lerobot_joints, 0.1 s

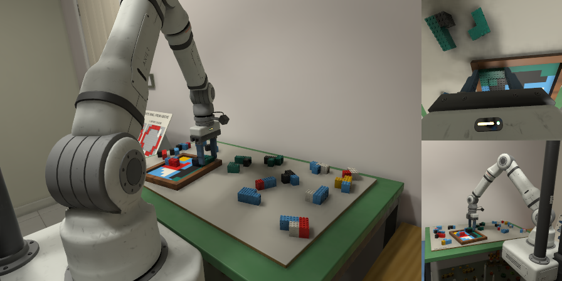R joints -32 34 105 0 40 -69, 507 276 47, 0 0 -100, -98 -18 0, 58. Torso joints 553. Base. Camera -61 -403 363, 63 73 -27, 74 -67 -8
{"j1.pos": -31.7, "j2.pos": 34.5, "j3.pos": 105.5, "j4.pos": 0.2, "j5.pos": 40.0, "j6.pos": -68.6, "grip.pos": 53, "t1.pos": 552.8, "forward.pos": 0.0, "left.pos": 0.0, "turn_left.pos": 0.0}

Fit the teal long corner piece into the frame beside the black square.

{"j1.pos": -31.8, "j2.pos": 34.6, "j3.pos": 105.4, "j4.pos": 0.1, "j5.pos": 39.9, "j6.pos": -68.5, "grip.pos": 65, "t1.pos": 552.8, "forward.pos": 0.1, "left.pos": 0.0, "turn_left.pos": 0.0}
